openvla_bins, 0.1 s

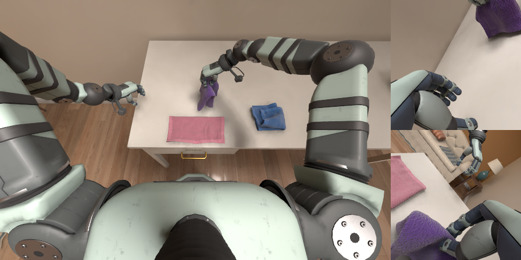R 50 -209 648, -14 40 90, -99 -5 -13, 6, tips 13 24 105, 18 41 105, 7 42 106, -11 39 103. L -251 -140 625, 8 27 96, -49 85 -20, 41, tips 12 -13 105, 17 -66 105, 3 -66 105, -11 -66 103. Base. Head 0 66. Camera 1447, 0 -40 -91

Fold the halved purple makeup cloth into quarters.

136 130 132 128 125 129 0 128 128 128 128 128 128 128 128 128 128 128 128 128 128 128 128 128 128 128 128 128 128 128 128 128 128 128 128 128 128 128 128 128 128 128 128
